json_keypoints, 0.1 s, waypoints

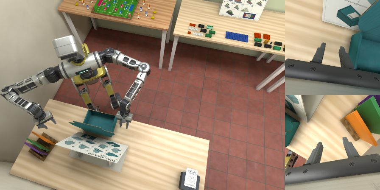R 356 -352 968, 20 -1 -98, 20 -98 5, 55. L 547 130 895, 40 -30 -86, -59 -80 0, 38. Base. Camera 947 149 2188, -41 14 -90, 38 92 -2
{"right": {"points": [332.4, -350.9, 1085.9, 348.4, -315.7, 966.3, 363.8, -389.1, 970.3]}, "left": {"points": [499.2, 166.0, 998.8, 530.2, 106.6, 895.1, 564.7, 153.3, 894.9]}, "base": [0.0, 0.0, 0.000]}

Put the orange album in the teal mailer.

{"right": {"points": [342.0, -395.5, 1086.8, 352.6, -356.9, 967.6, 379.3, -427.0, 970.9]}, "left": {"points": [499.2, 165.8, 998.7, 530.4, 106.5, 895.0, 564.7, 153.3, 894.8]}}
